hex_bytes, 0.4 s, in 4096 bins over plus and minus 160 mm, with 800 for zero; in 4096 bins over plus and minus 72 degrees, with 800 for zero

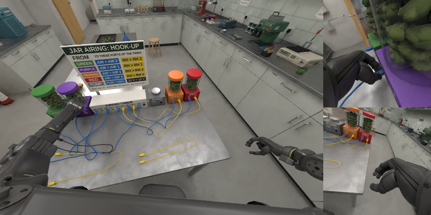R 415 509 178, -37 93 6, 16 0 99, 21, tips 12 22 104, 20 56 105, 5 56 105, -9 34 55, -18 32 50. L -590 606 444, -10 91 39, 97 0 23, 7, tips 8 -29 104, 18 -49 105, 7 -50 105, -8 -36 47, -18 -35 43. Base. Head 4 50. Camera 654, 0 76 64, 100 0 0

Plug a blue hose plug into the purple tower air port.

B8B9719B77D4807871BD98008008008008008008008008008008008008008008007DE7F6759800800800DBF7989CA8D581171185A81E71086B8008008008008008008028017FE800800
